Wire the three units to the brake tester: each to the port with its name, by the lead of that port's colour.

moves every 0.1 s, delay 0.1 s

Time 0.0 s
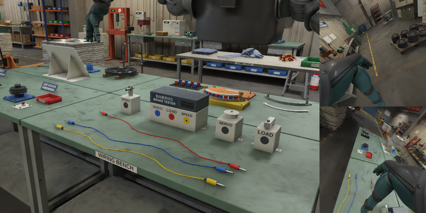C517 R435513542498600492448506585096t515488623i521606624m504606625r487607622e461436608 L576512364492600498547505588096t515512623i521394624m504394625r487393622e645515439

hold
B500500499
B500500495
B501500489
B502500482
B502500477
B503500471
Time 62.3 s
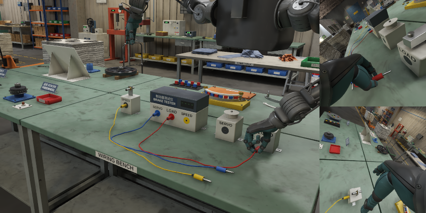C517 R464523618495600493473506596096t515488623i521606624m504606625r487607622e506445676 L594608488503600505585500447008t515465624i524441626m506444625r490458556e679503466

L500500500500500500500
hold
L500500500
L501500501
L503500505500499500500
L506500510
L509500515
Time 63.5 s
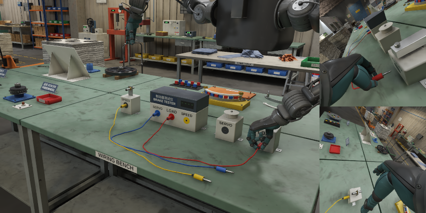C517 R464523618495600493473506596096t515488623i521606624m504606625r487607622e506445676 L599608496504600506586499450008t515465624i524441626m506444625r490458556e682501468

L507500511
L507500510
L507500510
L507500510
L507500510
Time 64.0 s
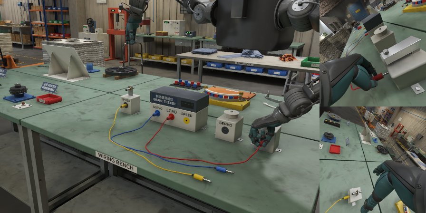C517 R464523618495600493473506596096t515488623i521606624m504606625r487607622e506445676 L603608502504600506586499450008t515465624i524441626m506444625r490458556e684500469

L509501512501499500500
L509501511
L506501507501500499500
hold
hold
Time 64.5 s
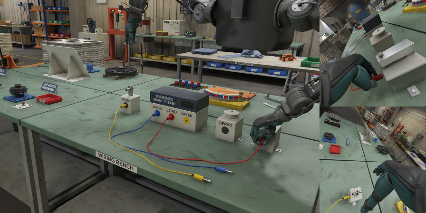C517 R463523618495600493473506596096t515488623i521606624m504606625r487607622e506445676 L604608504503600505587500451008t513465624i524441626m506443625r490458556e685499469

hold
L508502508t506466484i497518492m499516491r500499501
L510503510t508455473i495525488m499522487
L512503511t509454472m499523487r500499500
L513503513m501523486
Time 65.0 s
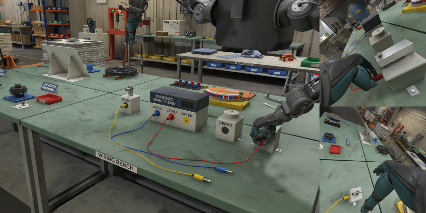C517 R463523618495600493473506596096t515488623i521606624m504606625r487607622e506445676 L605608504503600505587500450007t512464624i525441626m504443625r490457557e686499469

L515504515i494525488
L516504517t509454472i494526488m499525486
L512503512
L511503510
L512503511i494528486m499526484
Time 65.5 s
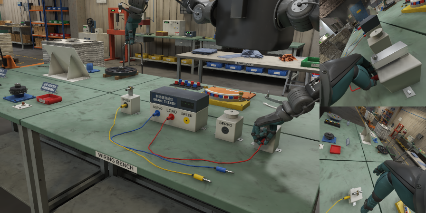C517 R463523618495600493473506596096t515488623i521606624m504606625r487607622e506445676 L606608506502600505587501451007t512463624i524440626m505442626r490457556e686498470

L512503513
hold
hold
hold
L508503508t509458476i494526488m499524486
L504502504t508461479i495524489m499523487
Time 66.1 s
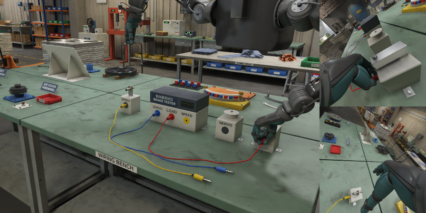C517 R463523618495600493473506596096t515488623i521606624m504606625r487607622e506445676 L606608506502600504587501451006t512463624i525440626m505442626r490457556e687498470

L501501502t507463481i495523490m499522488
L500501500t506465482i495522491m499521489
L498501498t506466483i498522491m499520489
L498501496t506466484i501521492m499519490
L498501496i498520492
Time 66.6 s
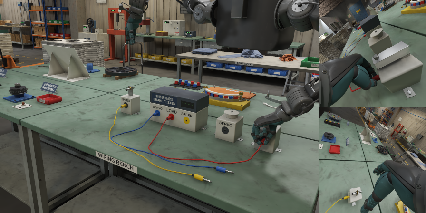C517 R464523618495600493473506596096t515488623i521606624m504606625r487607622e506445676 L606608506504600506587500450007t514464624i522441626m505443626r490457556e686499470

Lt505467484m500518490
Lm498518491
hold
hold
L499501497t503470487i496516493m499515492
